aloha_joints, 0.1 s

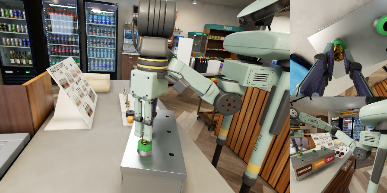R joints 6 116 -75 87 117 -104 119, 590 345 191, 0 0 -100, -52 -85 0, 18. Torso joints 605. Base. Camera 607 688 397, -2 -94 -34, -100 -1 8
[0.102, 2.028, -1.312, 1.517, 2.034, -1.824, 2.083, 0.15, 0.605, 0.000, 0.000, 0.000]

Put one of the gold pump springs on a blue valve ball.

[0.106, 2.017, -1.317, 1.533, 2.026, -1.813, 2.088, 0.09, 0.605, 0.000, 0.000, 0.000]
